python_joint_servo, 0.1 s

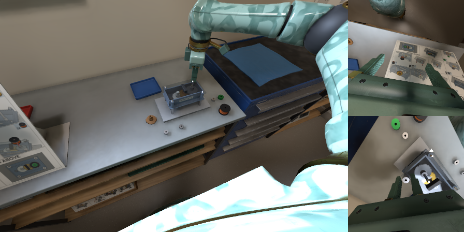R joints 108 46 -100 91 127 -102 17, 553 -263 926, 0 0 -100, -86 51 0, 25. L joints 147 69 -108 115 164 -132 95, 402 337 1106, 0 -1 -100, 1 100 -1, 110. Torso joints 255. Base. Head -21 55. Camera 169 -26 1278, 53 -20 -82, -36 -93 0
right.servo_j([1.886, 0.798, -1.740, 1.588, 2.209, -1.787, 0.301])
right.gripper.move(0.025)
left.servo_j([2.560, 1.196, -1.888, 2.005, 2.862, -2.311, 1.663])
left.gripper.move(0.110)
torso.move(0.255)
base.move(0.000, 0.000, 0.000)
head.move(-0.367, 0.963)

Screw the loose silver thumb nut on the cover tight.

right.servo_j([1.818, 0.809, -1.639, 1.594, 2.189, -1.854, -0.186])
